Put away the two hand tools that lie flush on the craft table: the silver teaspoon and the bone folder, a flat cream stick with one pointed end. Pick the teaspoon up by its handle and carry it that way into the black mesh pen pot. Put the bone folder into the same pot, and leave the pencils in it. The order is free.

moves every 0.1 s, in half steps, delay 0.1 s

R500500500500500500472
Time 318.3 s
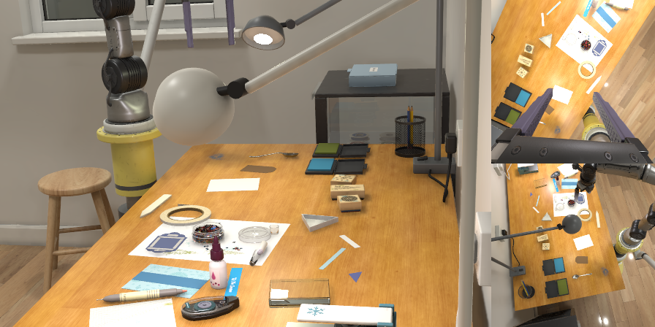C517 R479559670502599484403498477080e425492730

R498506501496502502500
R494516500492504501500
R486532502486506502500
R477550503476510505500
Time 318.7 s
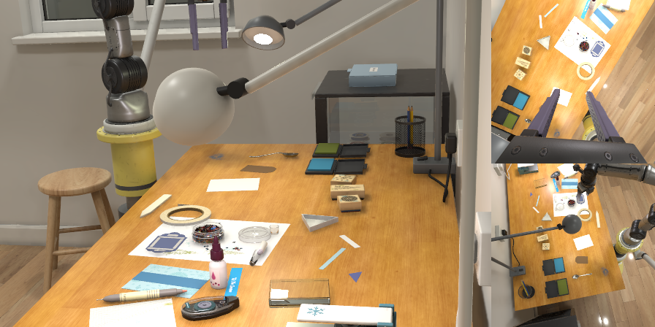C517 R477563670500598478402496480052e423492732

R471570503470516506500
R463584505465518504500
R458592504465518504500
R457594507470518501500
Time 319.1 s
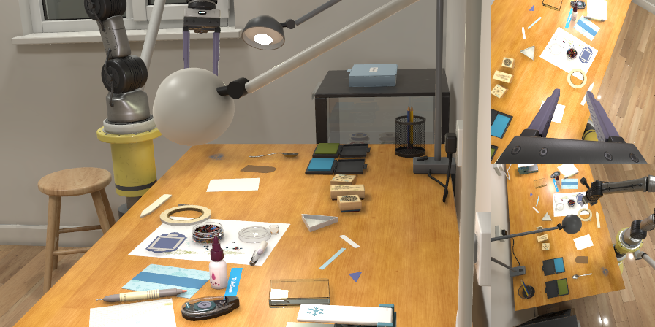C517 R470581671492589455401488494052e420494735

R456594509476518499500
R456596509478518500500
R456596509482518499500
R455596512485518495500
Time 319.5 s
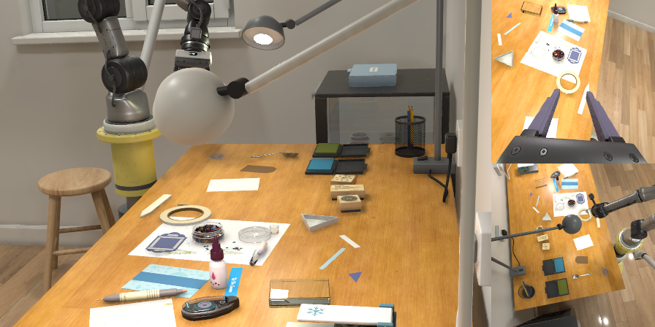C517 R460602673485580443401488509052e425499733

R456594514489518494500
R459592515491518493500
R460588514492516492500
R462586513494516492500e522560491
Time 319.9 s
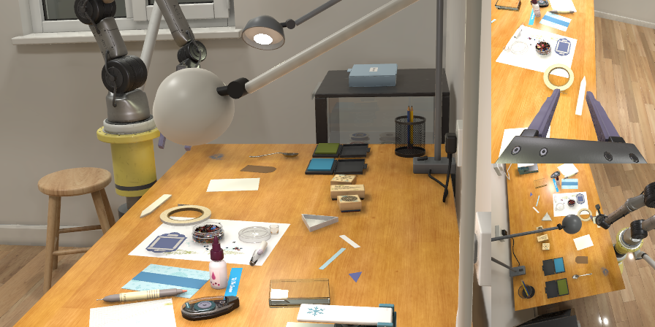C517 R451623676481577438403494522052e433509729

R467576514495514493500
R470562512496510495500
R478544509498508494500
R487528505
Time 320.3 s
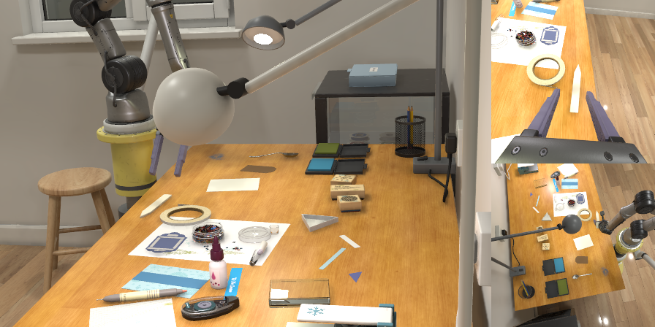C517 R444636678479575438405499530052e436520728

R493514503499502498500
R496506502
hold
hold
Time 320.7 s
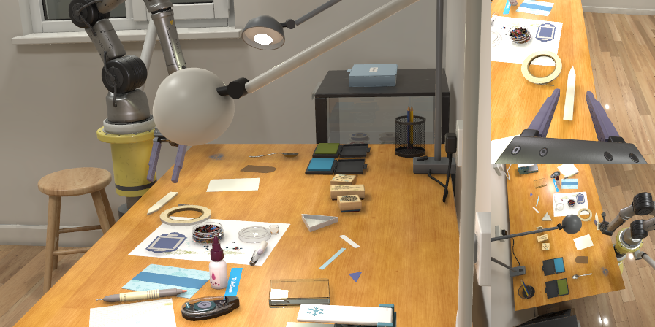C517 R443638679479575437405500531052e436522728

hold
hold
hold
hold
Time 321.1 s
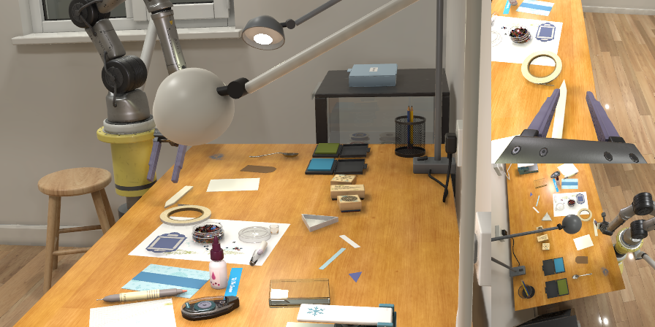C517 R443638679479575438405500531052e436522728

R504502505
R511502511498500501500
R521502524496500502500
R530504535496500502500
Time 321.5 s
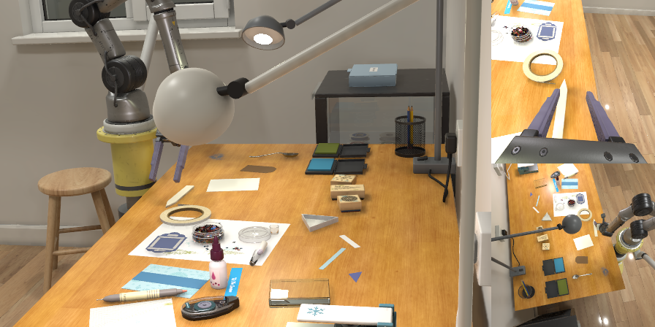C517 R446639682479574436405500531052e439522729

R533506543500500500500
R534508545504500498500
R527506534506500498500
R517504521
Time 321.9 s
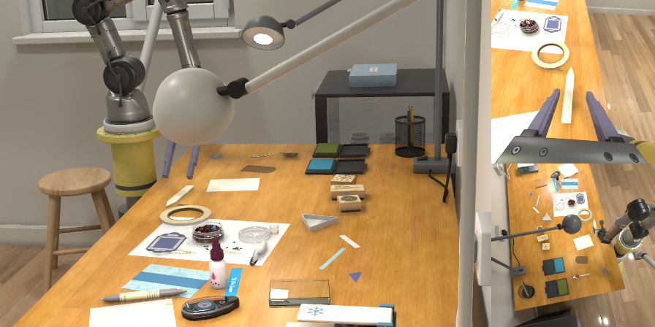C517 R453640690479575437405500531052e445523733

R508504510
R503502503502500499500
hold
hold
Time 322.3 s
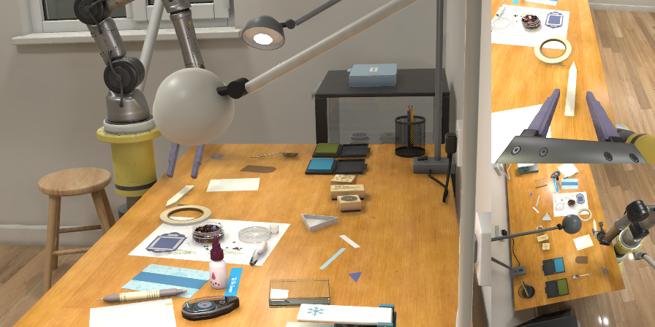C517 R454640692480576438405500531052e446523733

hold
R501506502
R502514506
R505524507
R508530508
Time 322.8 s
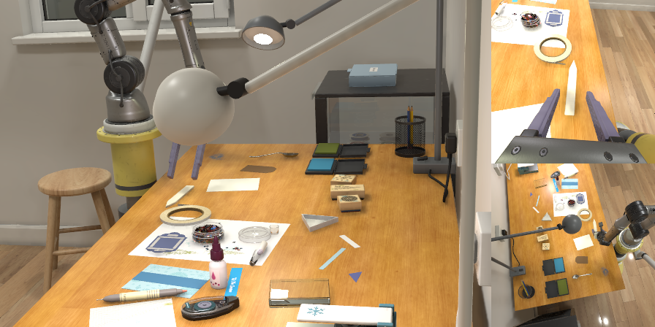C517 R454643693480576438405500531052e448525733

R505528507
R505522507500500500485
R504514505
R501508502
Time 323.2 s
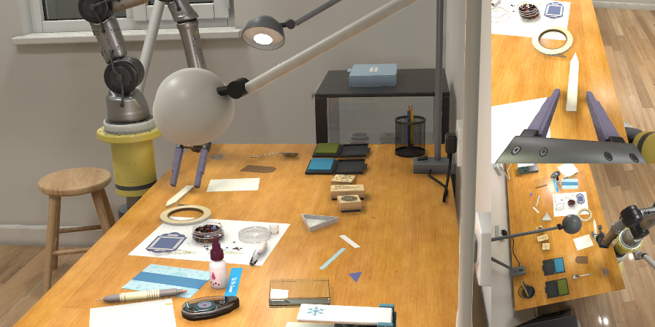C517 R456648694479576438405500531039e452530734

R500504500
R500502500
hold
R500500500500500500481
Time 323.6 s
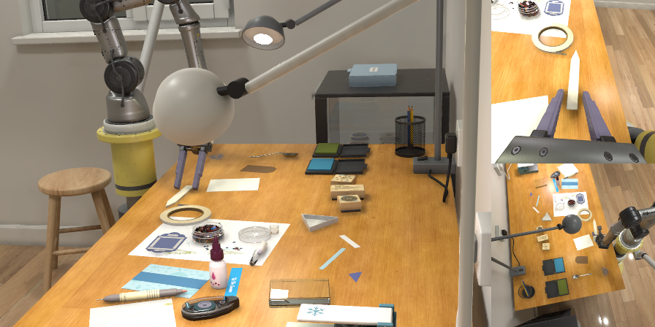C517 R455649694480576438405500531037e452530734

hold
hold
hold
R500496500
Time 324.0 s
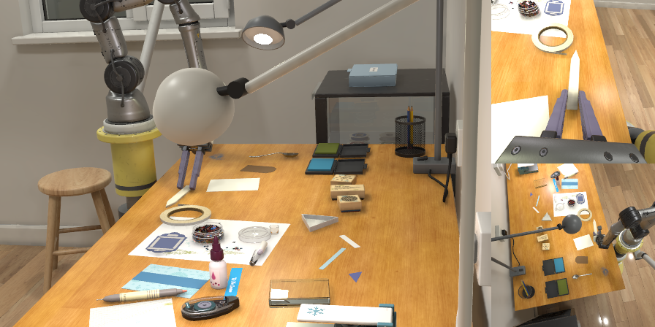C517 R455649694480576438405500531021e452530734

R500488500500500500496
R508474503501500497500
R519460505500502494500
R534456510500506489500
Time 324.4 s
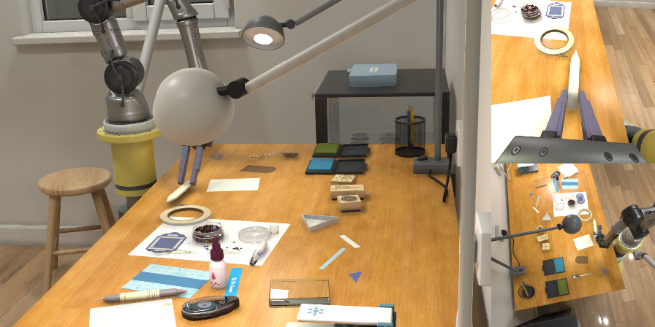C517 R458643695481577438405502532021e449525734

R548462512500506485500
R549472514498506484500
R537482511499504487500
R519490505500502494500
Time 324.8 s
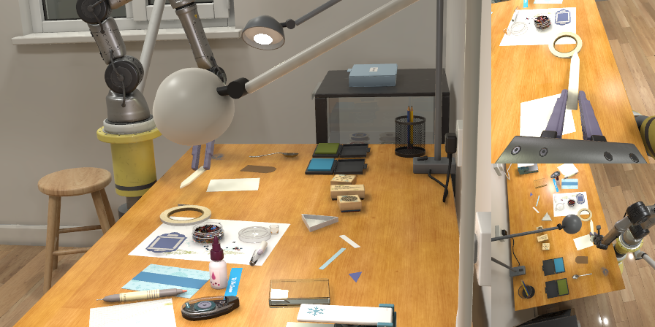C517 R467637697487578439407512536021e447521736

R507496501
hold
hold
R512494504500502496505
R529486507500504489500
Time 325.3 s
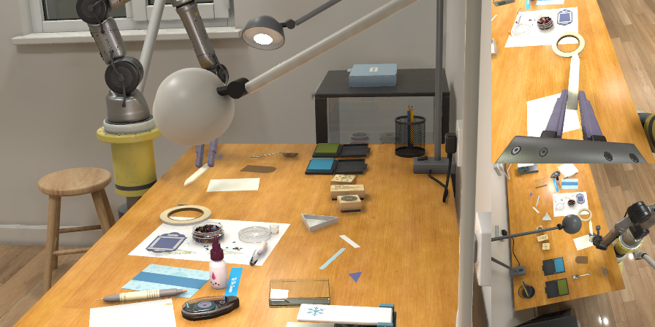C517 R468636698487578439408514536021e446521736

R550476516501506482500
R570466523502508478500
R589458528503512471500
R603452533505514465500
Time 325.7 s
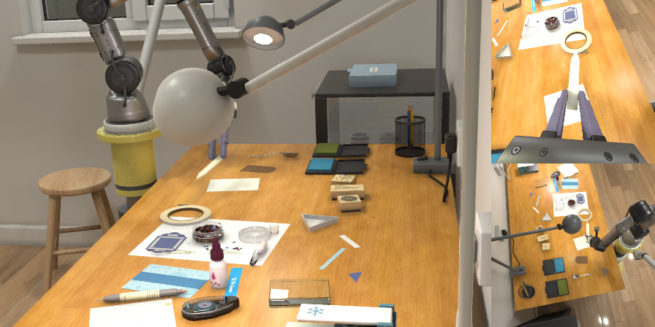C517 R481630701496580440413527541021e445518738

R607452538507514465500
R607454540510516466500
R609454539511516465500
R609456539514516466500
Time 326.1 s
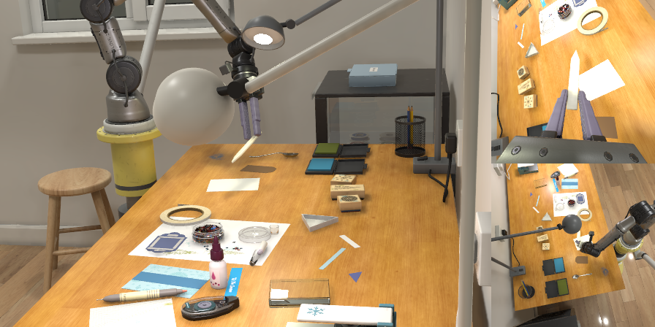C517 R504620710510582444429545554021e448516740

R610458541514516466500
R611458543517516467500
R609458544519518468500
R609458544521518467500
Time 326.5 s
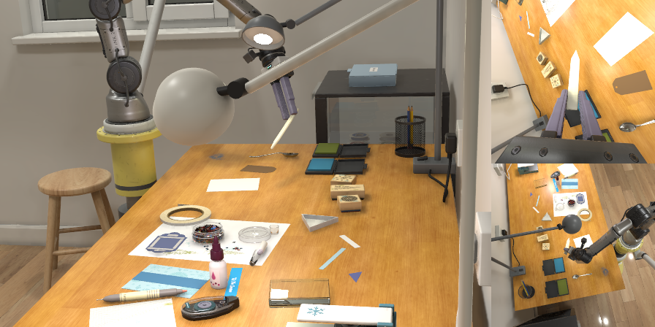C517 R532609720526584453452553570021e455516741

R609460544522518469500
R609460544524518469500
R609460544525518470500
R609460544527518471500
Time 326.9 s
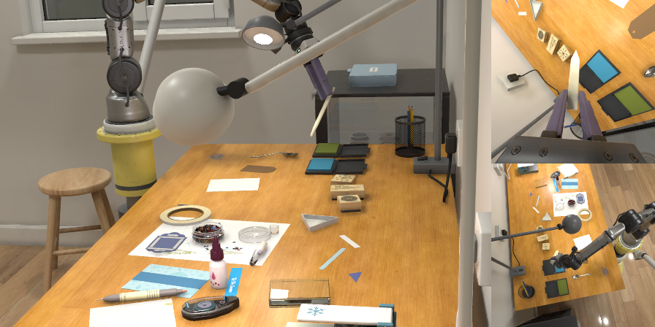C517 R553601729538584462472550582021e465519743

R609462544530516473500
R610464541530516473500
R612466540530518473500
R613466538532518472500
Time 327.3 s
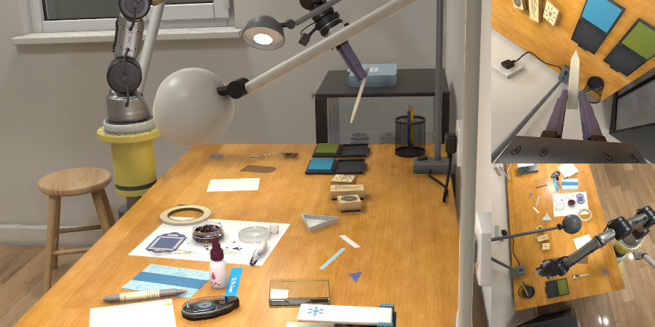C517 R577593738550583474493533594021e477525745

R613470533532516472500
R609476528530514473500
R595482519527512476500
R578488511522510480500
